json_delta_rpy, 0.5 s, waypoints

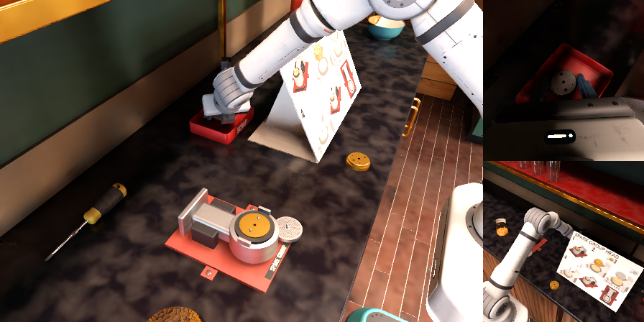R 750 -88 949, 44 -51 -74, -76 -65 0, 55. Base. Camera 319 640 1506, 34 -68 -65, -88 -47 2

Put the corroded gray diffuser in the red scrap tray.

{"arm": {"position": {"x": -0.5, "y": -0.5, "z": -9.0}, "rotation": {"roll": 0.0, "pitch": -0.1, "yaw": 0.0}, "grip": 0.41}, "base": {"forward": -0.2, "left": 0.0, "turn_left": 0.0}}
